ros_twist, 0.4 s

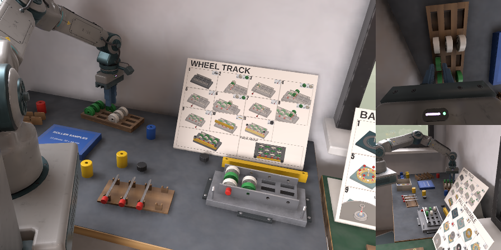R 674 -197 57, 0 0 -100, -82 57 0, 20. Base. Camera -526 -219 648, 85 -20 -50, -19 -98 7

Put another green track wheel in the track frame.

twist: {linear: {x: -0.001, y: 0.001, z: -0.013}, angular: {x: 0.00, y: 0.00, z: 0.00}}
gripper: {position: 0.020}
cmd_vel: {linear: {x: 0.000, y: 0.000}, angular: {z: 0.000}}
